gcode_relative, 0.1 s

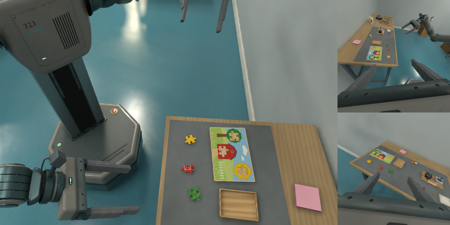R 692 -103 987, 39 72 -57, 91 -41 10, 103. L 405 431 1084, 49 -68 -55, -64 -71 30, 128. Camera 920 -164 1602, -45 39 -81, 65 76 0

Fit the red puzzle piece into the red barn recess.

T1 G91 G1 X-0.7 Y18.9 Z-7.8 A-0.1 B1.2 C-5.6 S95.8
